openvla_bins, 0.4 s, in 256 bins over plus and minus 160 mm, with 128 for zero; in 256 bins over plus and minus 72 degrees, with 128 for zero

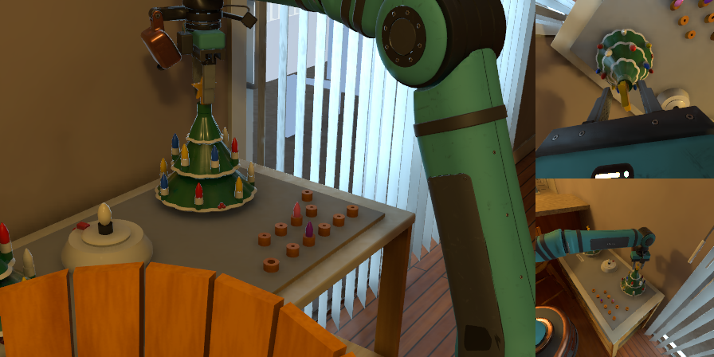R -118 -159 1339, -2 92 40, 38 37 -85, 46. Camera 613, 2 -92 -40

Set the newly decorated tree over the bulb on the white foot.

128 142 134 128 128 128 107
